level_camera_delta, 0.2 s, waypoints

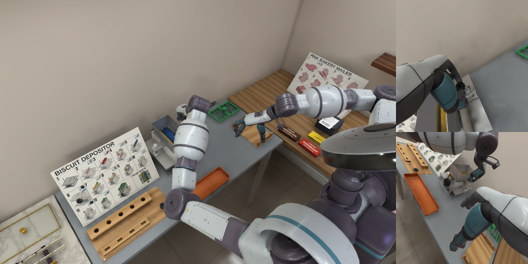R 296 967 892, 0 100 0, -94 0 33, 112, tips 21 -9 153, 33 121 156, 9 125 155. L -26 1018 1010, -1 100 -1, 66 0 -75, 11, tips 24 -35 133, 26 -78 135, 9 -56 78. Base. Camera 2052, 3 73 68, 100 -4 0

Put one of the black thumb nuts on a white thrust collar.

R500500499500499500499t500500499i501506498m500500500 L500505499501500500489t500491497i501510496m500500500 B500500500
